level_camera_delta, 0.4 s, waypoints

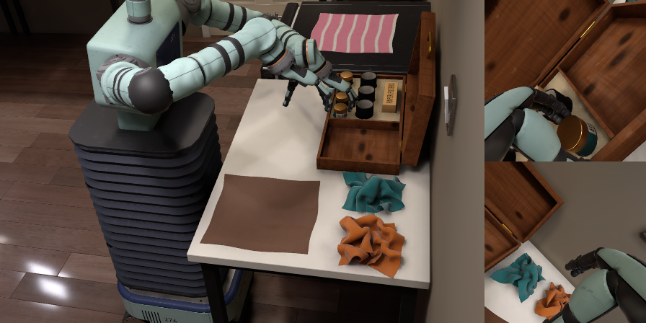R 74 791 1185, 0 100 0, 97 0 -24, 81, tips 13 -10 103, 18 89 104, 3 90 105. L 194 1029 1509, 0 100 0, -97 0 23, 56, tips 12 -1 104, 18 -69 105, 3 -70 106. Base. Camera 1087, -6 62 78, 100 10 0

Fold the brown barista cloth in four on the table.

R500500499 L490460500500500500490t500491501i500500500m500501500 B500501500
